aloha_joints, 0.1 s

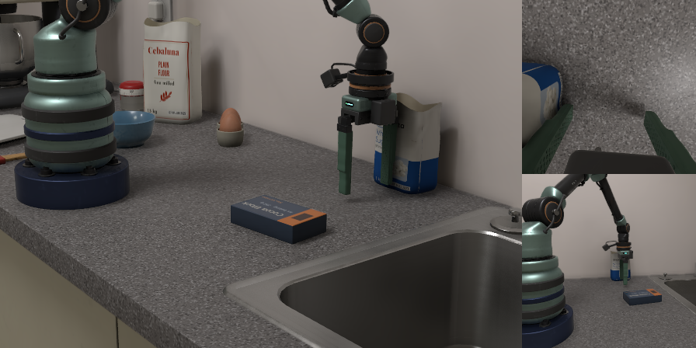R joints 3 44 93 43 51, 459 -24 25, 0 0 -100, -81 -58 0, 78. Camera 265 -1288 414, 2 96 -29, 100 -2 0
[0.053, 0.774, 1.620, 0.748, 0.897, 0.97]

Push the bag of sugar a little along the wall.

[0.028, 0.813, 1.543, 0.781, 0.918, 1.00]
